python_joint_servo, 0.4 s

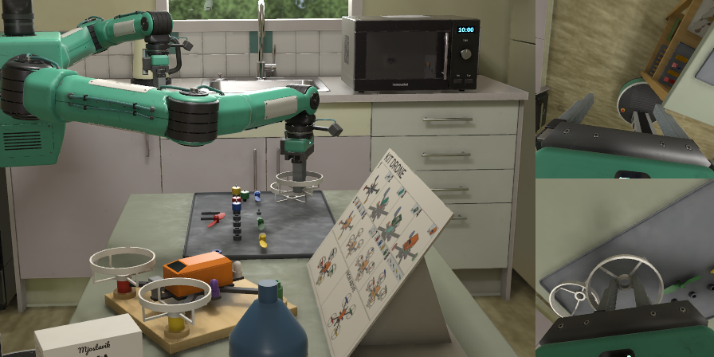R joints 83 39 -85 81 -96 89 71, 684 -259 867, 0 -1 -100, -50 -87 1, 28. L joints 108 65 -90 130 106 -97 66, 418 278 1023, 0 0 -100, 0 -100 0, 110. Torso joints 562. Base. Camera 158 -2013 1341, 24 94 -24, 97 -25 -1
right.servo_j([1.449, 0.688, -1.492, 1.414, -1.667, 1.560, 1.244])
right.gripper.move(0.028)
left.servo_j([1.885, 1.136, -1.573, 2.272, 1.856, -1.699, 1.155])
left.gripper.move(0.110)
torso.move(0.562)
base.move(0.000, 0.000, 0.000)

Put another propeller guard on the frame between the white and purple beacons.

right.servo_j([1.477, 0.872, -1.454, 1.514, -1.633, 1.616, 1.394])
right.gripper.move(0.018)
